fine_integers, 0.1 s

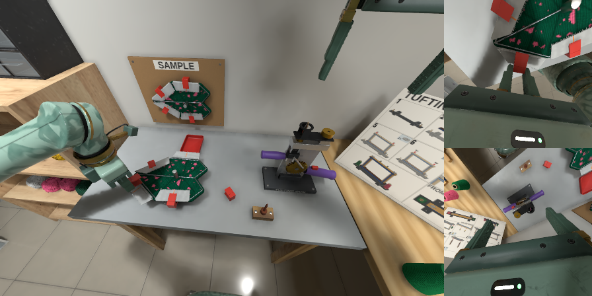R 462 -191 385, 1 0 -100, 32 95 0, 110. L 398 295 101, 1 1 -100, -58 -81 -1, 21. Base. Head 5 47. Camera 209 8 475, 68 7 -73, 10 -100 0
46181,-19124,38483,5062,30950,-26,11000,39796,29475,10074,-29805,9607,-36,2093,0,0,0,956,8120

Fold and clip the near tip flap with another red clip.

46164,-19139,38487,5063,30949,-25,11000,37483,31104,9419,-29727,9741,79,0,-6,-5,3,963,8119
